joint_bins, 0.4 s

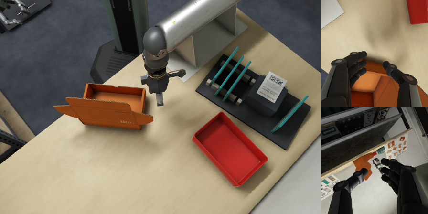R joints 11 90 -85 98 12 64 -35, 239 -338 909, 17 95 -25, -87 26 42, 31, tips 0 -25 145, 23 23 147, 0 24 147, -23 24 146. L joints 92 60 -109 112 -72 -12 -17, 481 333 943, 11 4 -99, 92 37 12, 37, tips 0 28 145, 23 -27 146, 0 -26 146, -23 -26 146. Torso joints 821. Base. Camera 848 434 1838, -34 -9 -94, -23 97 -1

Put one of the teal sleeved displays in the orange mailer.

128 128 128 128 128 128 128 65 128 128 128 128 128 128 128 128 128 128 128 128 125 147 133 84 129 144 116 75 128 128 128 128 128 128 128 128 128 128 128 128 128 128 128 128
